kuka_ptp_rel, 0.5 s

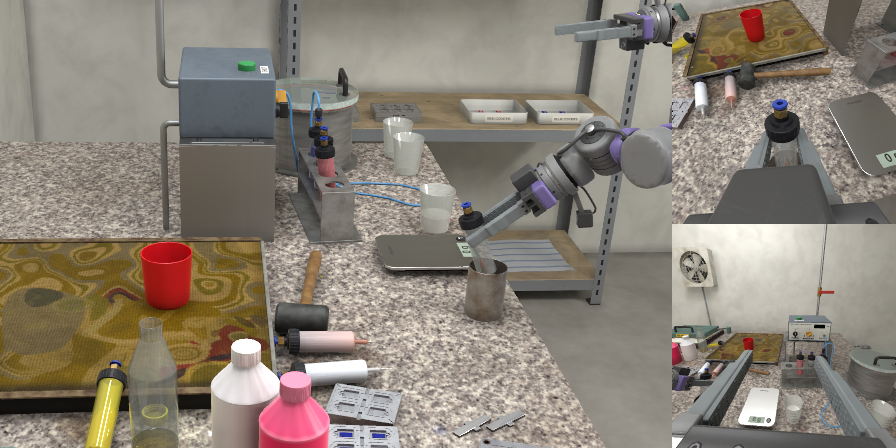R joints 32 -15 96 90 81 88, 415 -173 391, 65 75 -11, 75 -66 -9, 80. L joints -15 -22 117 -47 55 68, 355 213 139, 61 43 -67, 57 -82 0, 30. Torso joints 253. Camera -332 1458 755, 56 -73 -40, -78 -63 4

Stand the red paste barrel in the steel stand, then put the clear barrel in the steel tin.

L: PTP_REL {A1 -0.59, A2 3.75, A3 7.26, A4 -0.28, A5 0.43, A6 0.49}
L: GRIP(20.0)
